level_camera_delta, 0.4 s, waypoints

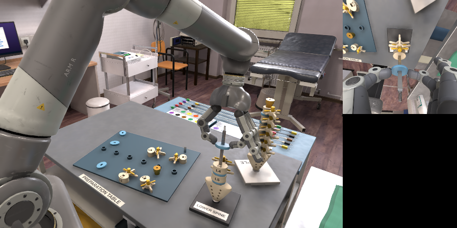R 156 389 605, -10 97 -24, 88 -3 -48, 36, tips 0 -31 159, 30 95 176, 0 28 160, -30 106 172. Base. Camera 1405, 0 43 90, 100 -1 0

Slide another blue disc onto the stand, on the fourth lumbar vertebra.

R500546501483500510485t500511494i500500500m500482492r500502498 B500500500
